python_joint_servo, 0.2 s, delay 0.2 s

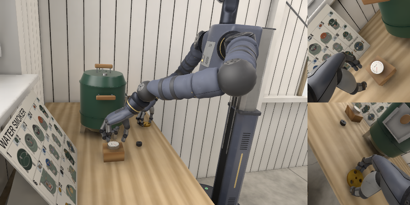R joints 13 44 -55 120 21 -54 24, 378 -104 765, 1 1 -100, 76 65 1, 49, tips 15 13 124, 24 77 125, 6 77 125, -10 42 57, -22 41 52. L joints 67 66 -93 112 37 -49 63, 517 285 859, 0 -1 -100, -100 7 0, 40, tips 15 -19 125, 23 -74 125, 7 -74 125, -10 -40 66, -22 -40 59. Torso joints 717. Base. Camera 474 1062 1251, -11 -95 -30, -99 9 8
right.servo_j([0.232, 0.777, -0.961, 2.102, 0.369, -0.941, 0.415])
right.gripper.move(0.049)
right.move_thumb(0.015, 0.013, 0.124)
right.move_index(0.024, 0.077, 0.125)
right.move_middle(0.006, 0.077, 0.125)
right.move_ring(-0.010, 0.042, 0.057)
right.move_little(-0.022, 0.041, 0.052)
left.servo_j([1.170, 1.155, -1.625, 1.959, 0.651, -0.848, 1.102])
left.gripper.move(0.040)
left.move_thumb(0.015, -0.019, 0.125)
left.move_index(0.023, -0.074, 0.125)
left.move_middle(0.007, -0.074, 0.125)
left.move_ring(-0.010, -0.040, 0.066)
left.move_little(-0.022, -0.040, 0.059)
torso.move(0.717)
base.move(0.000, 0.000, 0.000)

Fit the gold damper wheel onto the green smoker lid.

right.servo_j([0.279, 0.801, -0.925, 2.211, 0.428, -1.055, 0.438])
right.gripper.move(0.035)
right.move_thumb(0.016, 0.021, 0.124)
right.move_index(0.024, 0.074, 0.125)
right.move_middle(0.006, 0.074, 0.125)
right.move_ring(-0.010, 0.041, 0.058)
right.move_little(-0.021, 0.041, 0.052)
